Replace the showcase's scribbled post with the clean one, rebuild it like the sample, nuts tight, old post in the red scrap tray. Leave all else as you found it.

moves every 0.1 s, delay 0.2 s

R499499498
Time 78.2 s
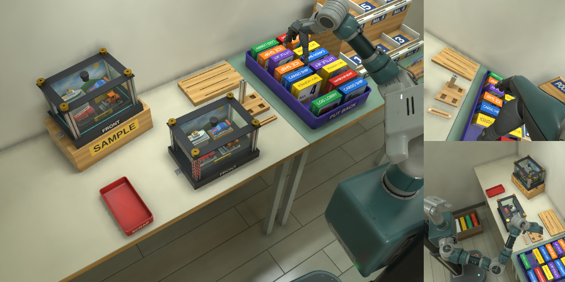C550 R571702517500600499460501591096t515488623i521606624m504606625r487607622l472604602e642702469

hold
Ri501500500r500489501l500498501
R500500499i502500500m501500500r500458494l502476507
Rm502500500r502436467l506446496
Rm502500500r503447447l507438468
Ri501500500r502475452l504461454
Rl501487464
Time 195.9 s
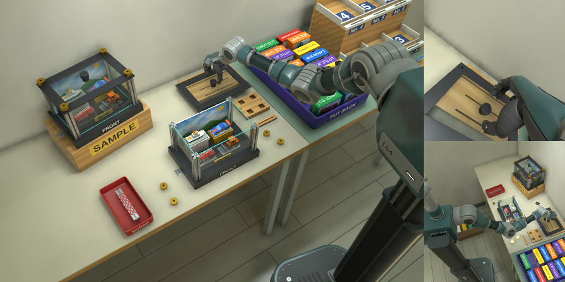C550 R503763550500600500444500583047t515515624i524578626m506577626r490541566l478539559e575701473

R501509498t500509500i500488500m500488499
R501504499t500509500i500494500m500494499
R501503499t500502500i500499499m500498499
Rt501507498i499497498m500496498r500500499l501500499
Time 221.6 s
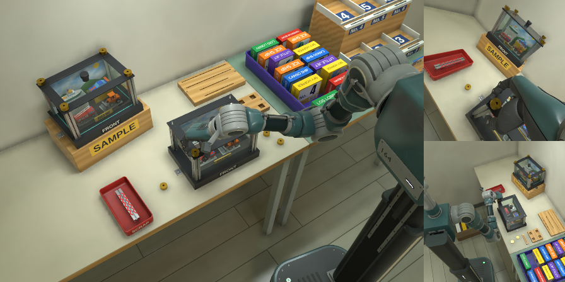C550 R489736433498600495416501554037t515522624i523568625m516579627r490540566l478539560e587717449

R503500503499500500500i500505501m487476489 B500500499
Rm488476488
Ri501504501
Rm495475487
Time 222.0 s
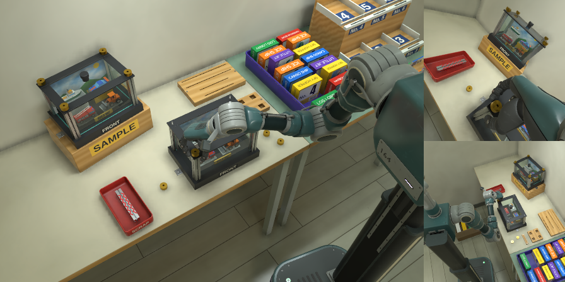C550 R487736432496599491413501550036t515522624i523571625m508576627r490540566l478539560e586717449

R508500508504505498500
R509499509504506498500m497475488
R509497510505508497500m499475488
R509495511506510496500
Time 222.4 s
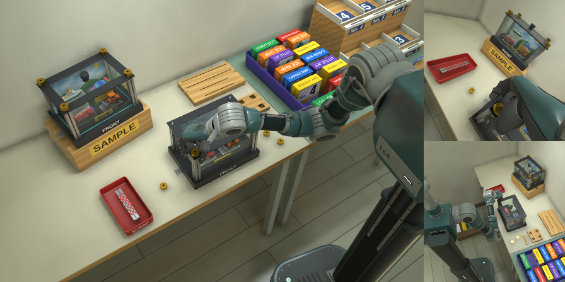C550 R486736431496600492414500551036t515522624i524572625m504575626r490540566l478539560e586717448

R510493514508512495500m500474487
R512492518509513495500
R514492522508512496500m499474487
R516495520505509498500
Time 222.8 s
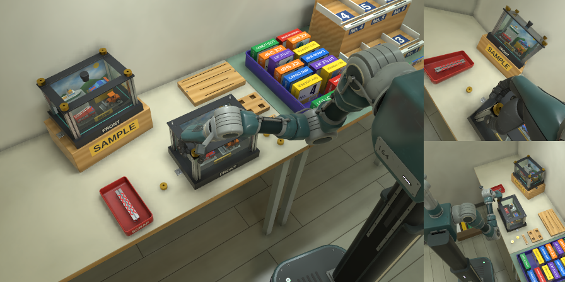C550 R487736433500600499419501559032t515522624i524572625m503568623r490540566l479539560e582718446

R510501513m501504502e502498506
R506504510m501516509
R507503509m502518510
R508502508m502515507
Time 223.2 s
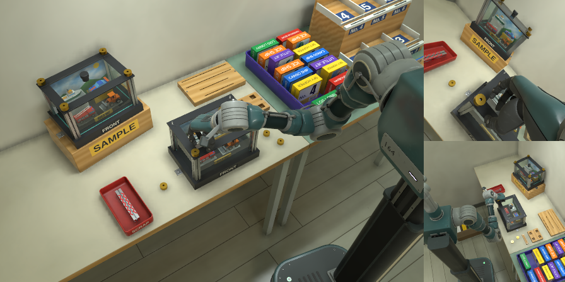C550 R493735442502600503424500565029t515522624i524572625m504560620r490540566l479539560e584717449

R506500505m502508503
hold
hold
hold
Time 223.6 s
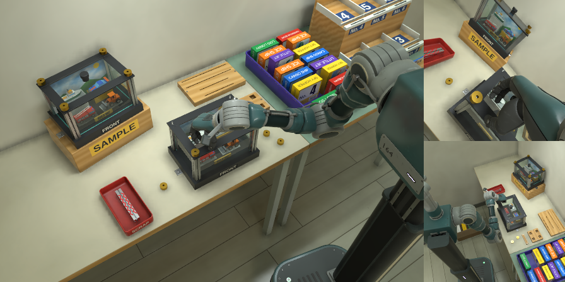C550 R495735444502600503424499565034t515522624i524572625m506571625r490540566l479539560e587717450

R490499496499497501500
R478498491497495502500
R471499478
R472499465
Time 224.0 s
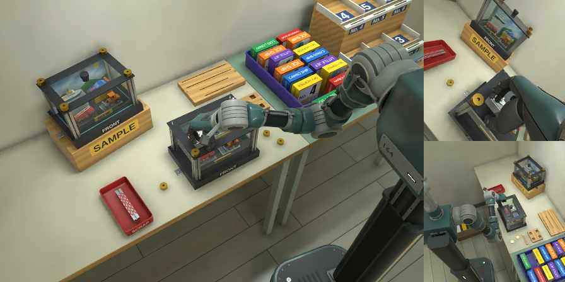C550 R488735441500600501421500562034t515522624i524572625m506571625r490540566l479539560e583717449

R489499462
R508499470t505505500e500504490
R522499494t501501500
R526499517
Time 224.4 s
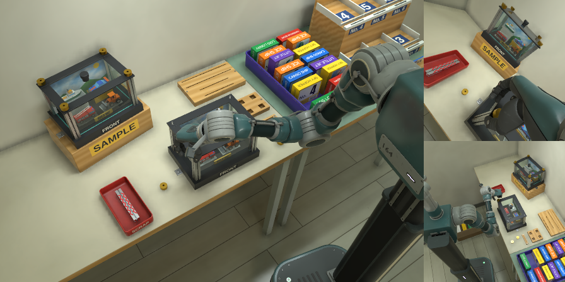C550 R484735428500600501421500562035t515522624i524572625m506571625r490540566l479539560e576718442

R525499529
R525501531500500499500
R513501523m499492498
R497500511500498500500i498493499m500498500
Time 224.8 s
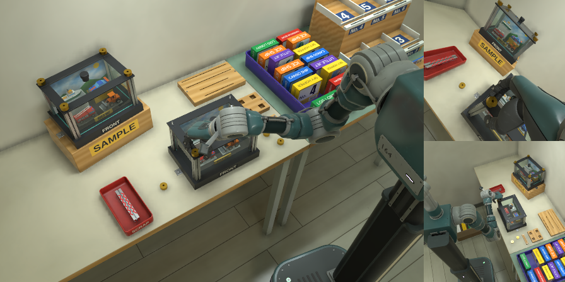C550 R493735437500600500421500561038t515522624i525577626m506573625r490540566l479539560e586717449

R483500493500486500500i499498500m500500501
R480501481500475500500m500501501
R488501484501480500500i500501500m500501500
R497500493
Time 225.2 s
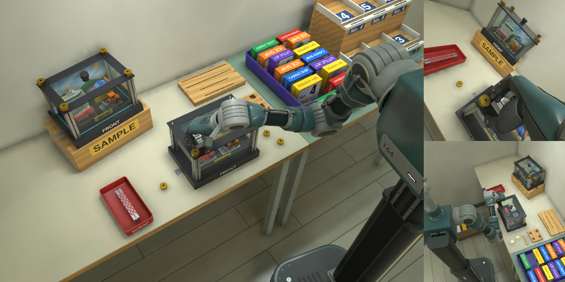C550 R488736436500600500409500542034t515522624i523571626m506571626r490540566l479539560e584715453

R502499498500498500500
hold
hold
Rt500503500i500498500m500497500
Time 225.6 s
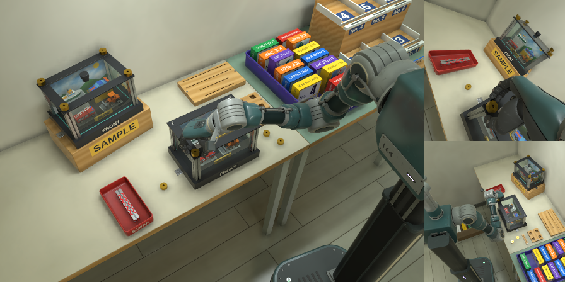C550 R488736435501600500408500539035t515522624i523572625m506572625r490540566l479539560e584715454

R501499500500499501500t500508500i500492500m500491500
Rt500504500i500496500m500497500
Rt501509498i500496499m500496498r500500499l500500499
Rt502518495i499492498m500492497r500500497l501500497
R501499499500504500500t503528490i499486496m499486495
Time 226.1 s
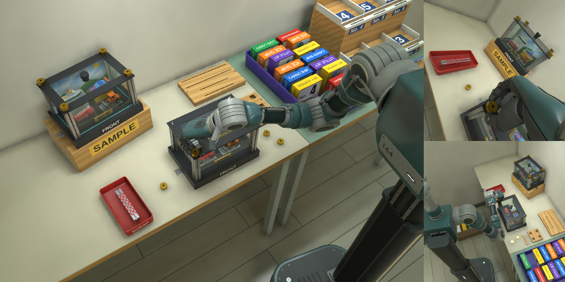C550 R488736435500600500407500538024t515528624i523566625m506567625r490540566l478539560e584715454

R501499499499516500500t503527490i498486496m499486495r500500497
R501499499499528500500t502527489m499486494r500500497l501500497e487509473
R501499499500535500500t503527489i498486496m500486495
R501500500501535500500m500485494r500500497
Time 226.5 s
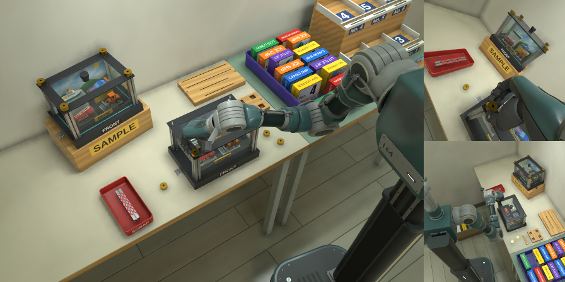C550 R488736435500600499417500556017t514532623i523564625m506565625r490540562l479539556e582717448

R502499500500529500500t507527489r500500497l500500498
R502499501500521499500
R502500501500511499500
Rt510527489r500501498l500501498
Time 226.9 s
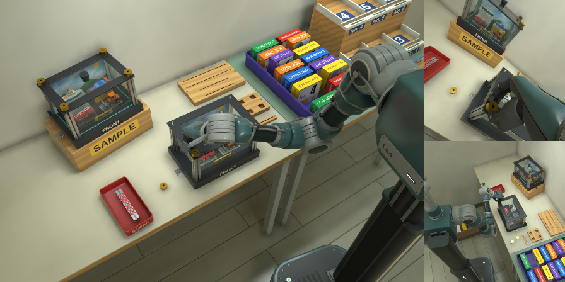C550 R488735435500600500447500585016t511532623i525562625m507565625r490540559l479539553e575719436

hold
hold
R502500500500501500500t505515496i498494498m499492497
Rt499500500i500499500m500500501r500499501l500499501
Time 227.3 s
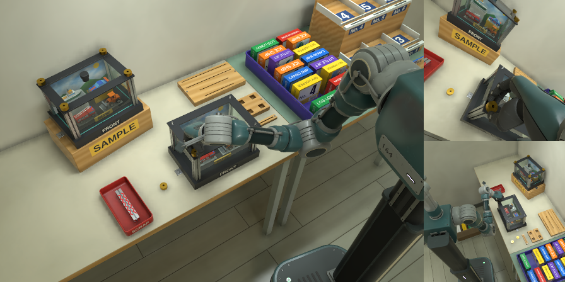C550 R488735435500600500450500586016t512532623i525562625m507565625r491540557l479540552e574719435

R502499500500501500500t499499500i500501500m500501500
Rt500499500i500502500m500502500
R502497500t500499499i500502499m500502499
R502494500t500498500i500502500m500503500
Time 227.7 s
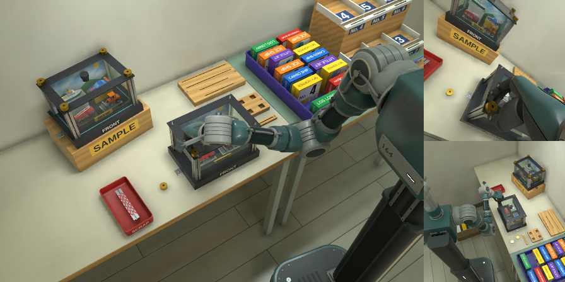C550 R488735435500600500451500587021t511530624i525564625m507566625r491539558l478539552e574719435

R500485499500499500500t502490500i499509500m500508500r500500503l500500503
R497478498500498500500t503485501i499515500m500513500
R486476497500493500500t503483501i499517500m500516500l501499503e478493507
R473481496500488500500t502488500m500510500r499501504l501499503e473490509
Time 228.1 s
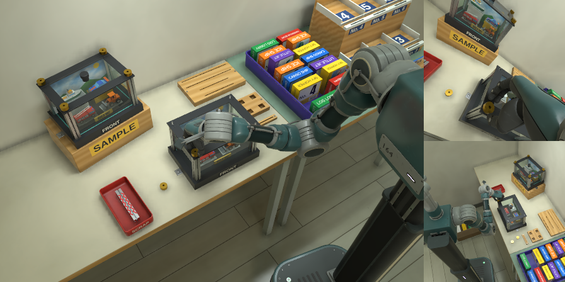C550 R487730435500600500450500587037t512522624i525573625m507574625r491539560l478539555e571719435

R458493494500482500500
R449507492500479500500r500501503
R452524492500480501500t501499500r500500502l500500501
R463539493500484501500r500500502l500500501
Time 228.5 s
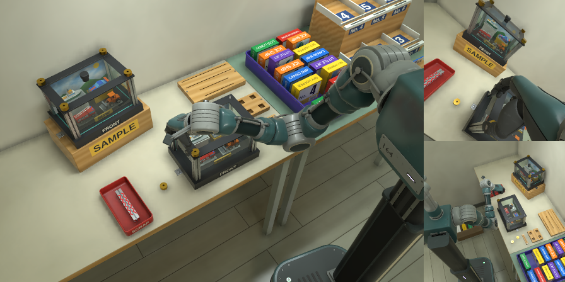C550 R471727433501600500432501573059t514510624i524584625m507584625r490540564l479538558e560714437

R478552496500490501500
R490559498500495501500l500501501
R498561499
R501556499l500501501e508504498
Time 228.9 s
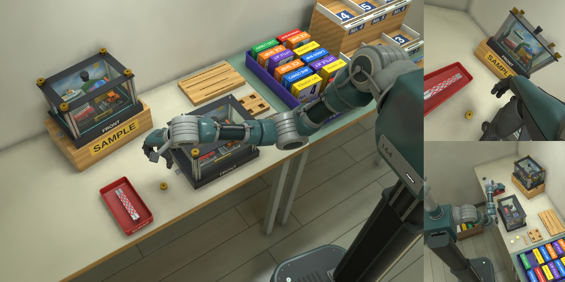C550 R460747431501600500421501561059t515510624i524584625m507584625r490540566l479538559e559714437

R502543498
R502529499
R502514499
R502505500
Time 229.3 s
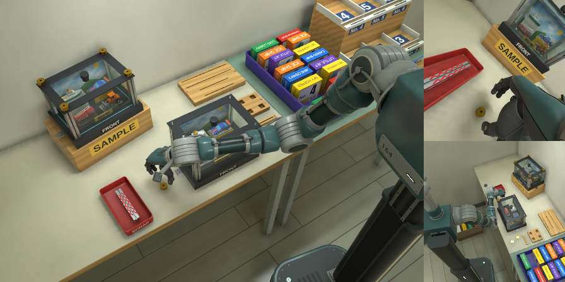C550 R460765431501600500421501561059t515510624i524584625m507584625r490540566l478539560e561715435

hold
hold
R502507499500499501500t500504500i500497500m499497500
R502516499t500509500i500491500m499492500
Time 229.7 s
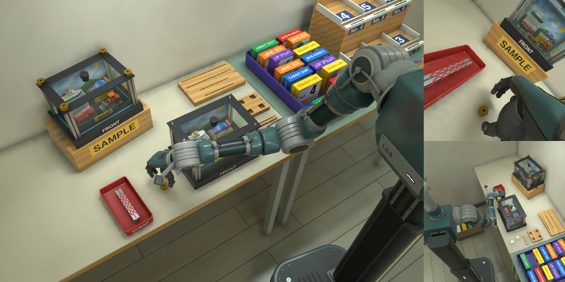C550 R460767431500600500421500561059t515510624i524584625m507584625r490540566l478539560e561715435

R503521499t500513500i500487500m500488500
R502518500t500511500i500488500m500488500
R501514500t500510500i499488500m500488500
R501509499t500509500i500489500m500488500
